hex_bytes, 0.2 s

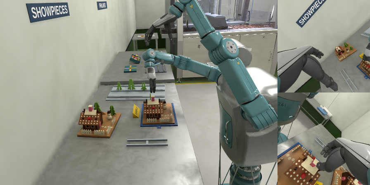R 58 512 1244, 0 100 -3, -3 -3 -100, 29, tips 15 25 124, 21 69 125, 4 69 125. L 89 187 1026, -6 100 0, 100 6 -5, 96, tips 15 12 123, 21 -106 124, 4 -106 125. Base. Camera 711, -2 39 92, 100 6 0

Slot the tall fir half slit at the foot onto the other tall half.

800800800800800800B128008008008008008008008008008008008008008008000008008008008008008008008008007F375F827
